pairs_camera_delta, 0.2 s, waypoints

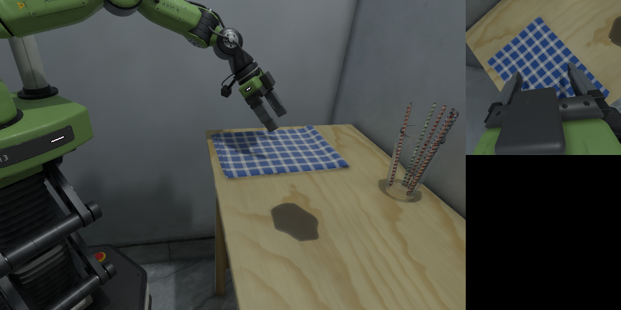R 115 -97 772, 57 79 21, -34 47 -82, 94. Camera 1171, 3 -86 -51

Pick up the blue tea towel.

position x=+0 y=+0 z=+0 rotation rx=+0.0 ry=+0.1 rz=-0.1
